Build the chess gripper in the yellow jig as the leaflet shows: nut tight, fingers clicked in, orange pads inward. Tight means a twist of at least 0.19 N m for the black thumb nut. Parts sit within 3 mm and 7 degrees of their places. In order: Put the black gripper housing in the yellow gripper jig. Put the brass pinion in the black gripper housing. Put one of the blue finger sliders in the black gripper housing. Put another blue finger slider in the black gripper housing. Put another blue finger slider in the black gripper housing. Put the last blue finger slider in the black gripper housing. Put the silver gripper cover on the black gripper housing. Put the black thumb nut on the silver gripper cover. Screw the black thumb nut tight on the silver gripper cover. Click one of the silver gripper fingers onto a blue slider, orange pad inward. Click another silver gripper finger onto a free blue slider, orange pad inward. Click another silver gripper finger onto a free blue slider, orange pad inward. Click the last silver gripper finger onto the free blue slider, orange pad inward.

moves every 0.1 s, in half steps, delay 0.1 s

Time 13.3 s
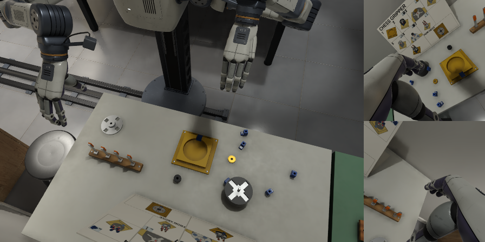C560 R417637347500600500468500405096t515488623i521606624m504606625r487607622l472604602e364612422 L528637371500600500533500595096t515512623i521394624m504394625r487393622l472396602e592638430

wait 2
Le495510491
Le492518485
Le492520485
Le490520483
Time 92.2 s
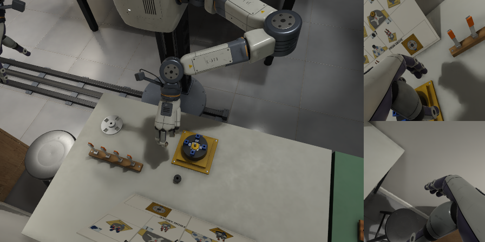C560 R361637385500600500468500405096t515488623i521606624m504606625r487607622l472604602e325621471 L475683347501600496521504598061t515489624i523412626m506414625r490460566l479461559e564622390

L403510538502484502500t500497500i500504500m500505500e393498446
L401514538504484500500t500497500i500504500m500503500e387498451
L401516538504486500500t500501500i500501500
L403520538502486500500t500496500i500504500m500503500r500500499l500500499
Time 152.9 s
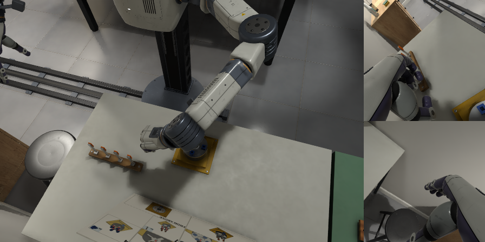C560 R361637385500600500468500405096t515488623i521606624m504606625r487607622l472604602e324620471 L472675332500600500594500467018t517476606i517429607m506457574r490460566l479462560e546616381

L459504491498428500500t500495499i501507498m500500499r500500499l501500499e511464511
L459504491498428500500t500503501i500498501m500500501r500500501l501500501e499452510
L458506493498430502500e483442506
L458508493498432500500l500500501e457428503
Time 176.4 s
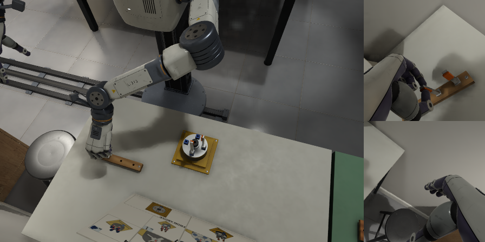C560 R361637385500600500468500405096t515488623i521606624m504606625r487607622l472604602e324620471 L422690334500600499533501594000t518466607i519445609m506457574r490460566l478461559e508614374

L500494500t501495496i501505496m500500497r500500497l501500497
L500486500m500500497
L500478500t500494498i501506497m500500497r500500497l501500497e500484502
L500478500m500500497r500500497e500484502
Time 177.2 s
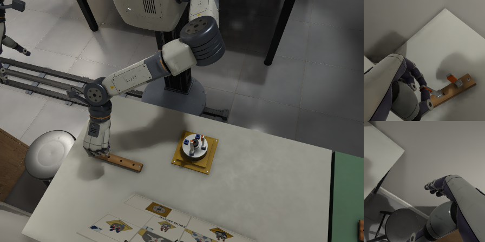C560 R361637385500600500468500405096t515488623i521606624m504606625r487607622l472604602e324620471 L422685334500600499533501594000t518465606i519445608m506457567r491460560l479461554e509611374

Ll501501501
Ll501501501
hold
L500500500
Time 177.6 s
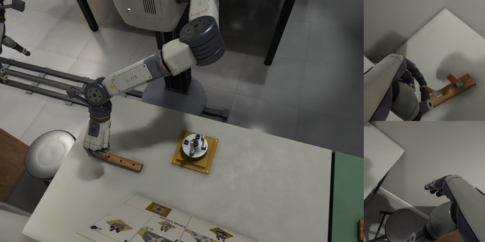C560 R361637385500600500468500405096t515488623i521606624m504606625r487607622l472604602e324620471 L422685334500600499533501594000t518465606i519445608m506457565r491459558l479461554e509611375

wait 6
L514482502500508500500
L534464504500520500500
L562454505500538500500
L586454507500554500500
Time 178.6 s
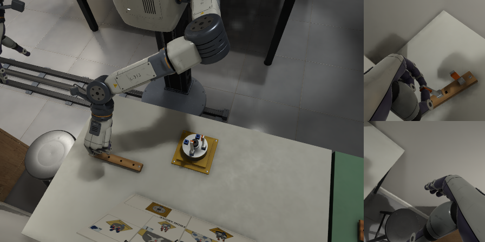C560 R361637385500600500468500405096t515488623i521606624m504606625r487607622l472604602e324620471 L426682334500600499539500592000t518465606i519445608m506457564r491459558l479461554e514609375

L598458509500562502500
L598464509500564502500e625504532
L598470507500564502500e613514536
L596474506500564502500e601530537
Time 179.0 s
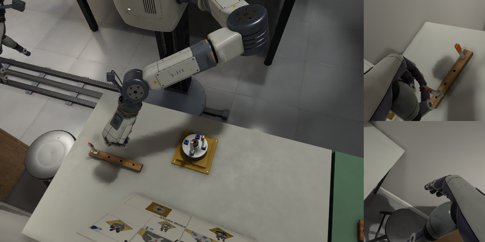C560 R362637385500600500468500405096t515488623i521606624m504606625r487607622l472604602e324620471 L445673336499600499574501567000t518465606i519445608m506457564r491459558l479461554e540608380

L600480509500564502500e587556534
L608482508502568500500
L614486508502574500500
L612490508502574502500
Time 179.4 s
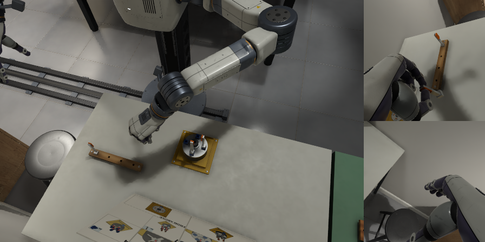C560 R361637385500600500468500405096t515488623i521606624m504606625r487607622l472604602e324620472 L467668338498600499597502526000t518465606i519445608m506457564r491459558l479461554e559617388

L604500509502570502500
L590510508502562502500
L568520505504546500500
L538528504504526500500
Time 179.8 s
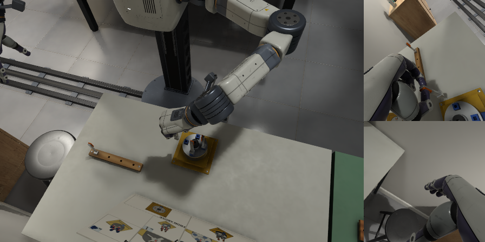C560 R361637385500600500468500405096t515488623i521606624m504606625r487607622l472604602e324620472 L489668340496600499597504476000t518465606i519445608m506457564r491459558l479461554e566623392

L514526502502510498500
L504514500
hold
hold
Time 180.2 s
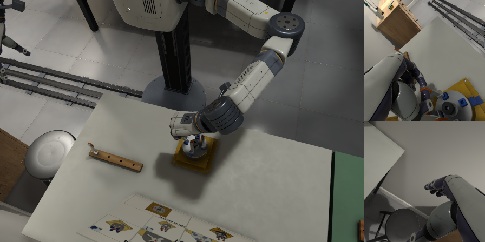C560 R361637385500600500468500405096t515488623i521606624m504606625r487607622l472604602e324620471 L494672340496600501593504465000t518465606i519445608m506457564r491459558l479461554e566625392

hold
L500504500e500496500
Re500498502 L500506500e500494500
L500508502
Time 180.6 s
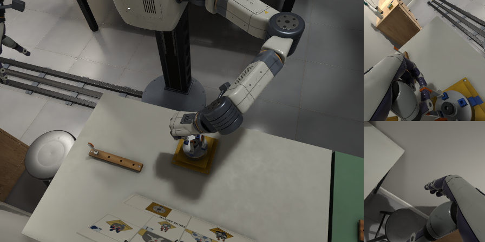C560 R361636385500600500468500405096t515488623i521606624m504606625r487607622l472604602e324620472 L494673340496600502593504465000t518465606i519445608m506457564r491459558l479461554e566625392

L498504500
L498502500
L500504500
L500506500
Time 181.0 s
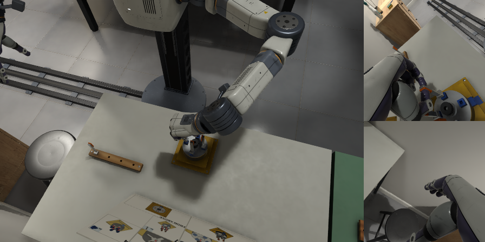C560 R361637385500600500468500405096t515488623i521606624m504606625r487607622l472604602e324620472 L494674340496600502593504465000t518465606i519445608m506457564r491459558l479461554e566625392

L500504500
L500502500
hold
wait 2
L500506500
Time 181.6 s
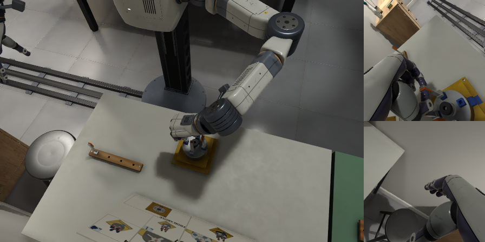C560 R361637385500600500468500405096t515488623i521606624m504606625r487607622l472604602e324620472 L494675340496600502593504465000t518465606i519445608m506457564r491459558l479461554e566625392

L500510500
L500512500
L500512500
L500510500
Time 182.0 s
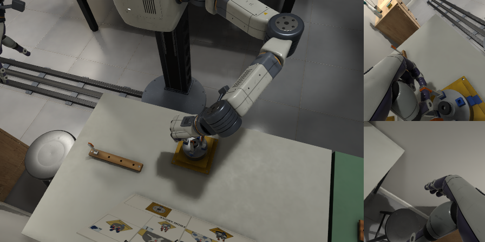C560 R361637385500600500468500405096t515488623i521606624m504606625r487607622l472604602e324620472 L494676340496600502593504465000t518465606i519445608m506457564r491459558l479461554e566626392

L500508500
L500508500
hold
L500502500
L500496500
L500496500
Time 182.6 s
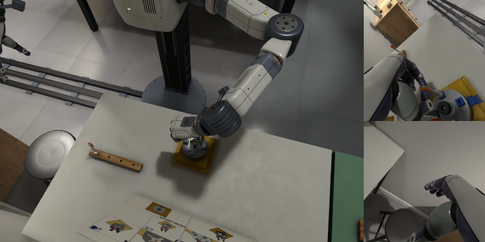C560 R361637385500600500468500405096t515488623i521606624m504606625r487607622l472604602e324620472 L494677340496600501593504465000t518465606i519445608m506457564r491459558l479461554e566626392

hold
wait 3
L500500500t500497499i500503499
Lt500501500i500501500
Lt500502500i500498500
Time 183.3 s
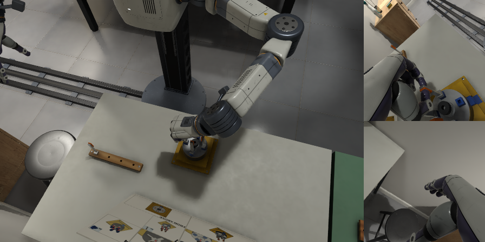C560 R361637385500600500468500405096t515488623i521606624m504606625r487607622l472604602e324620472 L494677340496600502593504465000t518465606i519445608m506457564r491459558l479461554e566626392

L500496500t500505501i500496499
L500486500t500510500i499487499m500500502r500500502l500500501
L494474499t499511501i498486500m500500506r500501504l500500502
L474470499t499505500i498490500m500500506l500499504
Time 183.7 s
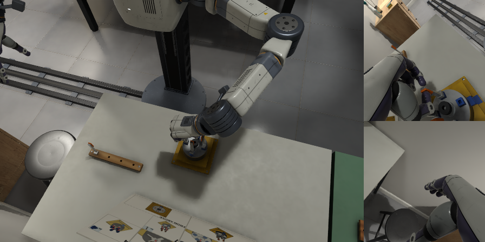C560 R361637385500600500468500405096t515488623i521606624m504606625r487607622l472604602e324620472 L494675340496600501593504465008t518471607i518440608m506457565r491459558l479461554e566626392

L448474498m500500506
L424482498m500500504r499500502l500500503e461484474
L406488498498500498500t500499499r499500502
L398496499m500499502r500500502l500500502
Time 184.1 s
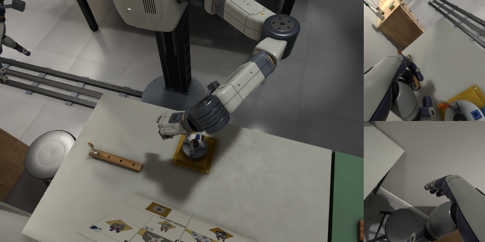C560 R361637385500600500468500405096t515488623i521606624m504606625r487607622l472604602e324620472 L483670340496600502593504465018t517476607i517430608m506457572r491460562l479461558e560623388

L396502499500498498500r500500502
L398504497m500500501r500500502e429494468
L396508497498498500500e423492469
L398510497r500500501e422500473
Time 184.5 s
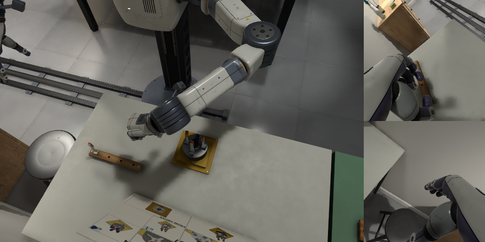C560 R361637385500600500468500405096t515488623i521606624m504606625r487607622l472604602e324620472 L461670339498600502594503465018t517476606i517430608m506456574r490460565l479461560e545622379

L398512499e418502477
L398516499498500500500
L398520497498498498500
L400524497
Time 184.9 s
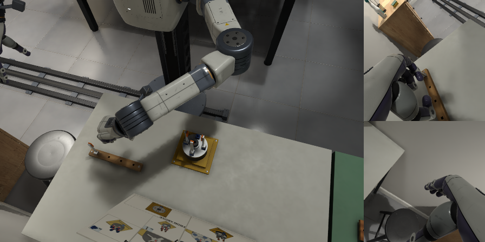C560 R361637385500600500468500405096t515488623i521606624m504606625r487607622l472604602e324620472 L439672339498600501594502466017t517475606i517430608m506457575r490460565l479461560e527622374

L402528497e406510498
L408532498
L418536499498498500500
L444538500
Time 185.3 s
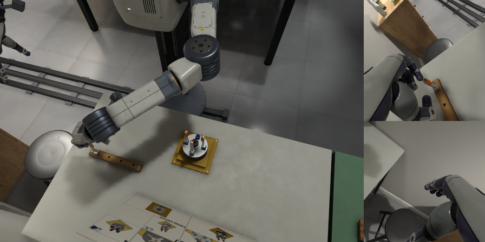C560 R361637385500600500468500405096t515488623i521606624m504606625r487607622l472604602e324620472 L418678338499600501594501467017t517475606i517430608m506457575r490460565l479461560e506625373

L470534499498500500500
L490522499
hold
hold
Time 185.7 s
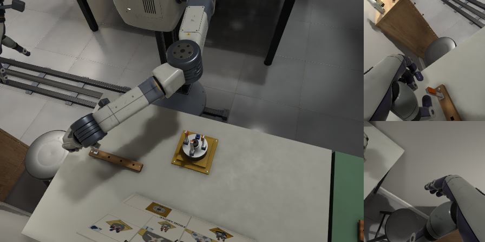C560 R361637385500600500468500405096t515488623i521606624m504606625r487607622l472604602e324620472 L409685338500600500594500467017t517475606i517430608m506457575r490460565l479461560e496630374

hold
L500506500t501495500i501505500
L500512498
L500518500i501505500
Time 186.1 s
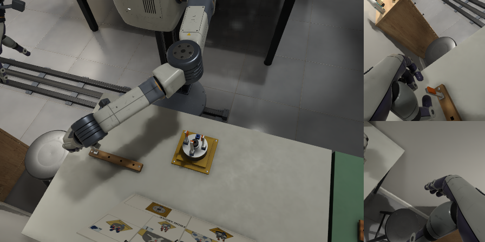C560 R361637385500600500468500405096t515488623i521606624m504606625r487607622l472604602e324620472 L410686338500600500594500467016t517475606i517431608m506457575r490460565l479461560e497630374

L500518500500502500500i500505500
L500514500i500505500
L498510500t500499500i501505500
Lt500497500i501505500
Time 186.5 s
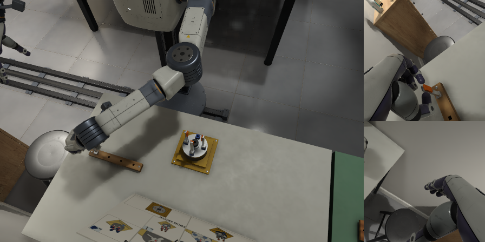C560 R361637385500600500468500405096t515488623i521606624m504606625r487607622l472604602e324620472 L410689338500600500594500466008t518470606i518438608m506457574r490460565l479461560e496632375

L500502500t500496500i501505500
Lt500496500i500505500
Lt500498500i500503500
Lt500499499i500502498m500500499
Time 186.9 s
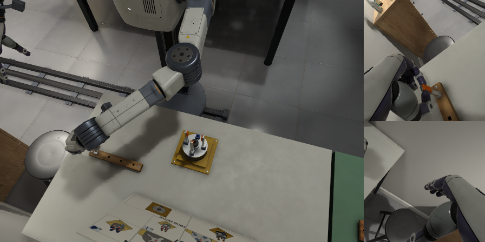C560 R361637385500600500468500405096t515488623i521606624m504606625r487607622l472604602e324620472 L409690338500600500594500466003t518467607i519443608m506457574r490460565l479461560e495633375

Lt501497498i501504497m500500497r500499498l500500498
L500494500t501495497i501505496r500500497l501500497
L500486500i501505497m500500497r500500497
L500478500t500494497i501506497m500500497r500500497l501499497
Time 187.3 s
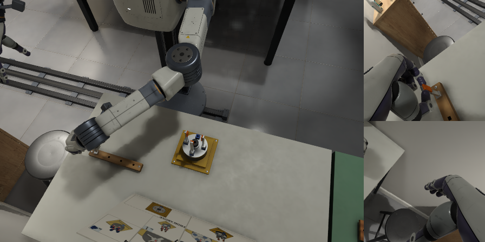C560 R361637385500600500468500405096t515488623i521606624m504606625r487607622l472604602e324620472 L409690338500600500594500466001t518466606i519444607m506457572r490460564l479461558e496632375

L500478500t500495498m500500497r500500497
L500484500m500500497r500500497l500500498
Li501507497m500500497r500500497l500500498
hold
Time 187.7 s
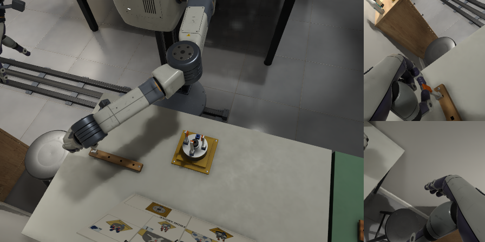C560 R361637385500600500468500405096t515488623i521606624m504606625r487607622l472604602e324620472 L409685338500600500594500466001t518466606i519444608m507457568r490460560l479460555e496630374

Lm500500497r500499498l500499498
Ll501501500
hold
Lm500500499
hold
Ll501501501
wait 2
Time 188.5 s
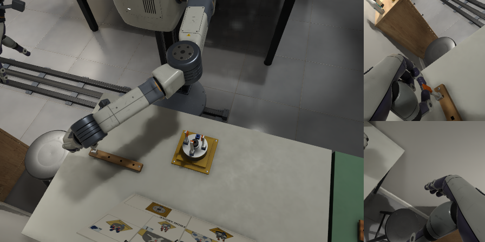C560 R361637385500600500468500405096t515488623i521606624m504606625r487607622l472604602e324620472 L409685338500600500594500466001t518466606i519444608m507457564r491459558l480462554e496630374

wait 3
Re500500500 L514480500500486500500e531476493
L530462501500472500500e564460489
L556450504500452500500e602442491
L572450506502436500500e617428501
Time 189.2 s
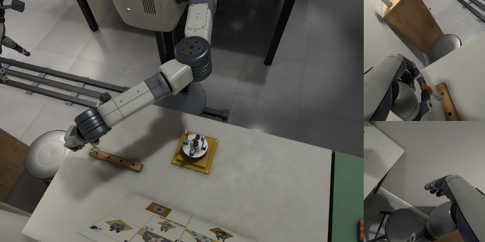C560 R361637385500600500468500405096t515488623i521606624m504606625r487607622l472604602e324620472 L414680338500600500598500480001t518466606i519444608m507457564r491459558l480462554e503626373

L580452507502428502500e615414515
L580458509502426502500
L580462509502426502500
L578464508502426502500
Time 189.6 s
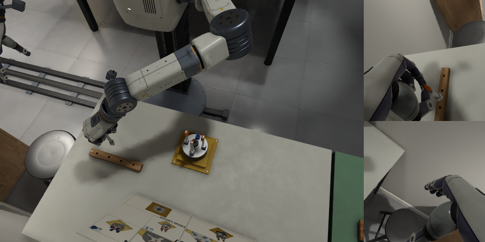C560 R361637385500600500468500405096t515488623i521606624m504606625r487607622l472604602e324620472 L431670339499600500594501533001t518466606i519444608m507457564r491459558l480462554e527608376

L580468509502426502500
L580468507502426500500e550454536
L580470505500424500500e550482526
L580472505500424500500e544494521
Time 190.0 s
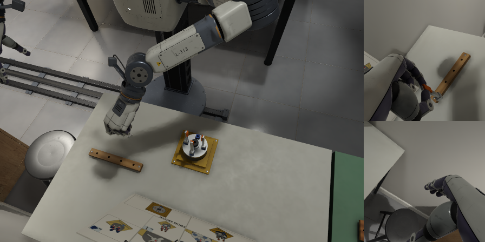C560 R361637385500600500468500405096t515488623i521606624m504606625r487607622l472604602e324620472 L448663341498600499563502577001t518466606i519444608m507457564r491459558l480462554e540593385

L580474505500424500500
L578476504500424498500
L578476504500424498500
L580478507500424498500e506476517
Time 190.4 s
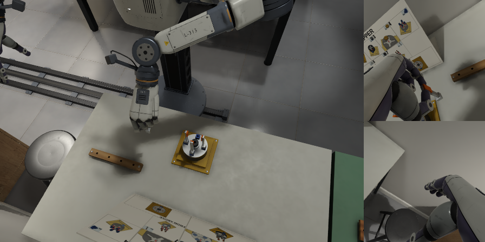C560 R362637385500600500468500405096t515488623i521606624m504606625r487607622l472604602e324620472 L463658342497600497519503598001t518466606i519444608m507457564r491459558l480462554e548591390

L580482507500424498500e507490509
L580484505502424498500e508506501
L580486505502424498500e506504501
L580490507502424498500e502496504
